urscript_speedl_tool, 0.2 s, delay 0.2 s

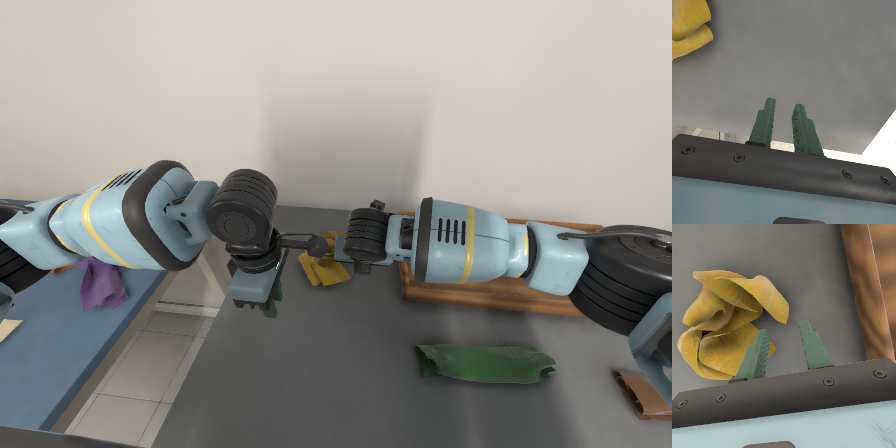R 59 459 392, 5 87 50, 99 1 -11, 36. L -109 392 238, 0 100 0, -12 0 -99, 22. Base. Head 7 41. Camera 514, 0 66 75, 100 0 0

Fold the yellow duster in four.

speedl(in_tool([0.017, 0.003, 0.084, -0.02, 0.00, -0.01]), a=5) # right
rq_move(171) # right
speedl(in_tool([0.000, 0.000, 0.000, 0.00, 0.00, 0.00]), a=5) # left
rq_move(205) # left
set_base([0.000, 0.000, 0.00])
set_head([0.00, 0.00])
